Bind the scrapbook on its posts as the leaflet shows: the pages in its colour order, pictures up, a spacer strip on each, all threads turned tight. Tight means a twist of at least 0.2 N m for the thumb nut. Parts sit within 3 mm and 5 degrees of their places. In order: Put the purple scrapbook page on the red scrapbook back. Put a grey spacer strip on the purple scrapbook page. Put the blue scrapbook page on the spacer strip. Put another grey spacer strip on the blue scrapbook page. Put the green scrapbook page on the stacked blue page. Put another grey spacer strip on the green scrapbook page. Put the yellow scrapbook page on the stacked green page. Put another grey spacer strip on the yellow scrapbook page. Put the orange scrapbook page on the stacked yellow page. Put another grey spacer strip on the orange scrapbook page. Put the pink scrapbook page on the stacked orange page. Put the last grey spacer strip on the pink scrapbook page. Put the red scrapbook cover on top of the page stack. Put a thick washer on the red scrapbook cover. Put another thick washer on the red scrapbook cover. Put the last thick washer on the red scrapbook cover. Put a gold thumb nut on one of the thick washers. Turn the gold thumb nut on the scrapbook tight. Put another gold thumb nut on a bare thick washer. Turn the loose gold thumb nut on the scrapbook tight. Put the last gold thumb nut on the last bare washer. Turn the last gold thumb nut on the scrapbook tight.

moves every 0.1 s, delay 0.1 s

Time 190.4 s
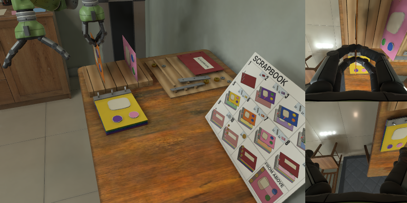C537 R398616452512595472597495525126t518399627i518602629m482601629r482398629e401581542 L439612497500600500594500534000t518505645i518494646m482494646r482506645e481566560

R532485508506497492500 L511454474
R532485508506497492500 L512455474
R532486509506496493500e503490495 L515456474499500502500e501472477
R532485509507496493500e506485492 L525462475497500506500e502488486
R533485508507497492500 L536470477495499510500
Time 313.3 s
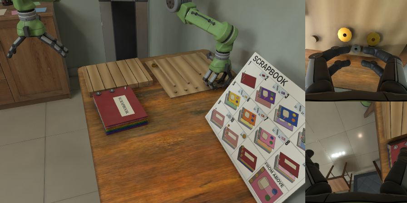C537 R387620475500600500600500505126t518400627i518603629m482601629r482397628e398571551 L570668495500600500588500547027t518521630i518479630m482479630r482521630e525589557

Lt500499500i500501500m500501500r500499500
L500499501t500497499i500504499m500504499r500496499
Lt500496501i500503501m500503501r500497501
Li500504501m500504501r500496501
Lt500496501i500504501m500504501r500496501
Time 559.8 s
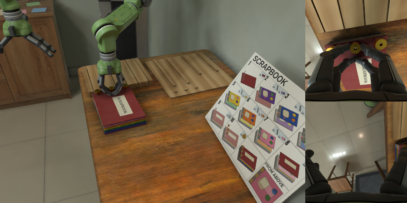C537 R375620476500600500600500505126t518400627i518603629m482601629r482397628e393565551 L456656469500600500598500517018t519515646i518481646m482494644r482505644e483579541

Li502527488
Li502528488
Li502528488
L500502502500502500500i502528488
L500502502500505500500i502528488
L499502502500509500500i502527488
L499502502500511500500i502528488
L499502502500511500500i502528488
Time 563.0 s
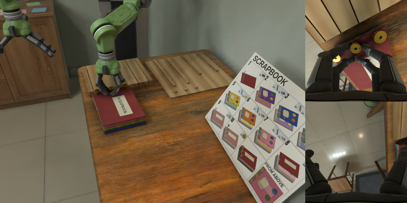C537 R374620476500600500600500505126t518400627i518603629m482601629r482397628e393565551 L454656469500600499599500488030t519521646i518475646m482486645r482513645e482579541

Lt499506500i500494500r500509501
L501498502t499504500i500495500
L501490502500501500500t499499500i500501500m500497500
L501479503t500496500i500504500r500502500
L501467506m500499500
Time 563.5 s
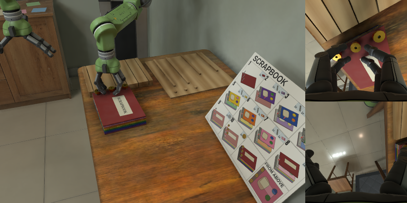C537 R374621476500600500600500505126t518400627i518603629m482601629r482397628e393565551 L454653469500600499599500487039t518526646i518471646m482478646r482522646e483579541

L501457511i500505500
L501451517i500501500m500501500r500498500
L501451521t500495498i500506498m500507498r500492498
L501455521t500499500i500502500m500500501r500500501
L500461519502500500500t500501501m500499501r500502501
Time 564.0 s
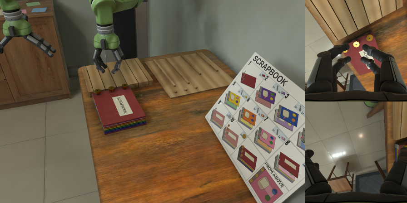C537 R374620476500600500600500505126t518400627i518603629m482601629r482397628e393565551 L454630477500600498599500487028t518521646i518477646m482481646r482519645e485573548

L500470514
L501479509m500498500
L501490505r500501500
hold
hold
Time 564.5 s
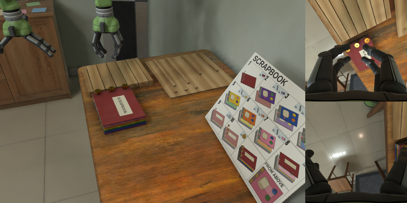C537 R375620476500600500600500505126t518400627i518603629m482601629r482397628e393565551 L454619482500600500599500487030t518523647i518477646m482478647r482522647e485567552

hold
hold
hold
hold
hold
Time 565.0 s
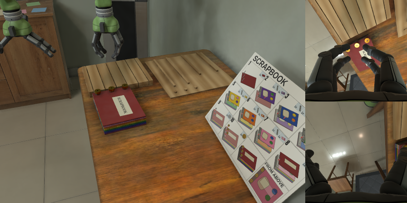C537 R375620476500600500600500505126t518400627i518603629m482601629r482397628e393565551 L454619482500600500599500487030t518523647i518477646m482478647r482522647e485567552

hold
hold
hold
hold
hold
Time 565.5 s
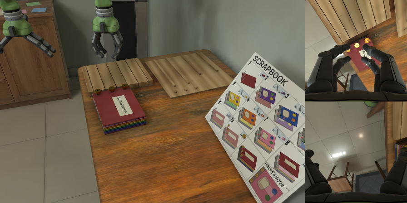C537 R375620476500600500600500505126t518400627i518603629m482601629r482397628e393565551 L454619482500600500599500487030t518523647i518477646m482478647r482522647e485567552

done
